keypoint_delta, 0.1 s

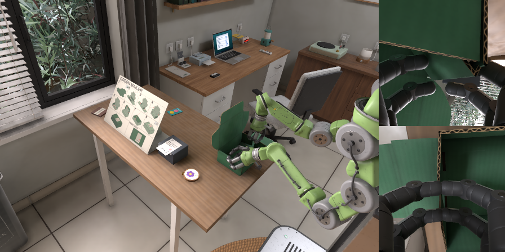R 429 891 1074, 4 100 -4, -71 0 -70, 0, tips 19 -5 129, 18 5 130, -18 5 130, -18 -5 129. L 266 884 914, -63 64 44, -50 11 -86, 24, tips 18 18 131, 18 -22 130, -18 -15 131, -18 12 130. Base. Camera 953, 4 60 80, 100 -7 0

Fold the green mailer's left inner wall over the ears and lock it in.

R501503499500500501500500501t500510494i500482488m500484488r500516489 L500502501497500495502499503t500500500i500499501m500505500r500495500 B500500500
